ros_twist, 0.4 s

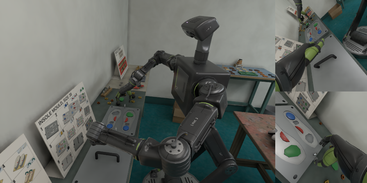R 384 -300 83, -2 -1 -100, 100 7 -2, 61, tips 15 9 124, 24 85 126, 7 85 126, -9 40 66, -22 39 59. L 464 182 83, 0 -1 -100, 21 98 -1, 0, tips 65 -95 79, 23 -80 105, 5 -84 111, -13 -78 106, -31 -68 91. Base. Camera 417 799 699, -10 -89 -44, -99 9 5

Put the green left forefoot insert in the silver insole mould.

right_twist: {linear: {x: 0.044, y: -0.207, z: -0.005}, angular: {x: -0.01, y: 0.00, z: 0.65}}
right_gripper: {position: 0.061}
right_thumb: {thumb_x: 0.000, thumb_y: 0.000, thumb_z: 0.000}
right_index: {index_x: 0.000, index_y: 0.000, index_z: 0.000}
right_middle: {middle_x: 0.000, middle_y: 0.000, middle_z: 0.000}
right_ring: {ring_x: 0.000, ring_y: 0.000, ring_z: 0.000}
right_little: {little_x: 0.000, little_y: 0.000, little_z: 0.000}
left_twist: {linear: {x: 0.000, y: -0.001, z: 0.000}, angular: {x: 0.00, y: 0.00, z: 0.00}}
left_gripper: {position: 0.000}
left_thumb: {thumb_x: 0.000, thumb_y: 0.000, thumb_z: 0.000}
left_index: {index_x: 0.000, index_y: 0.000, index_z: 0.000}
left_middle: {middle_x: 0.000, middle_y: 0.000, middle_z: 0.000}
left_ring: {ring_x: 0.000, ring_y: 0.000, ring_z: 0.000}
left_little: {little_x: 0.000, little_y: 0.000, little_z: 0.000}
cmd_vel: {linear: {x: 0.000, y: 0.000}, angular: {z: 0.000}}
